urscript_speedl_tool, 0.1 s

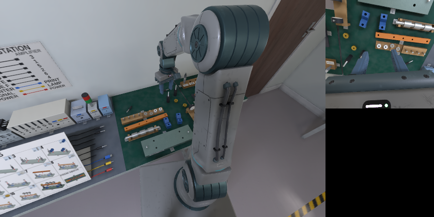R 19 491 523, 0 100 -1, -81 0 -58, 50. Base. Head -9 52. Camera 771, 0 78 62, 100 0 0

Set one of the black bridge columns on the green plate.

speedl(in_tool([-0.102, -0.231, 0.134, -0.02, 0.03, -1.40]), a=5)
rq_move(140)
set_base([0.000, 0.000, 0.00])
set_head([0.00, 0.00])
